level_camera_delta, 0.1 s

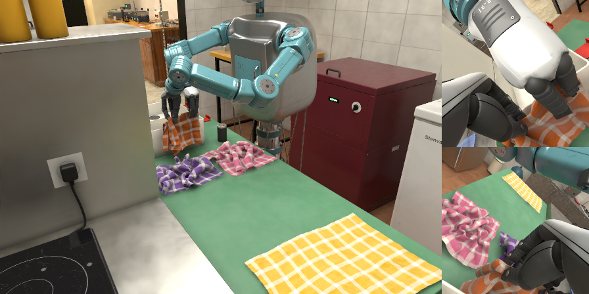R -119 436 1191, 0 100 0, 44 0 -90, 0, tips 15 35 125, 23 50 125, 5 51 126. L -186 436 1151, 0 100 0, 62 0 -78, 1, tips 12 -35 125, 20 -49 125, 4 -53 124. Base. Camera 601, -1 44 90, 100 3 0

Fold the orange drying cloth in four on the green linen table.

R492504515500500500499t503524491i497485493m500492496 L492503515500500500499t505474490i499515493m500505497
